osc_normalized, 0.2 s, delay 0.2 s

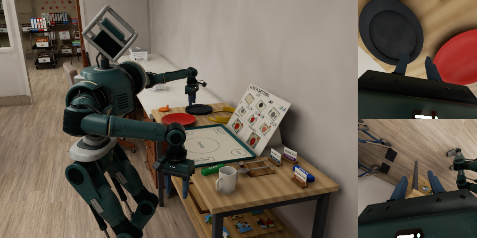R 473 -439 952, 0 0 -100, -98 21 0, 50. L 270 724 887, 0 6 -100, -25 -97 -6, 40. Base. Camera 723 -1342 1562, -24 91 -35, 97 25 -1

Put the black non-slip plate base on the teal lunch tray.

[0.000, 0.000, 0.000, 0.000, 0.000, 0.000, 0.09, 0.013, -0.001, -0.108, 0.000, 0.000, 0.000, 0.27, 0.000, 0.000, 0.000]
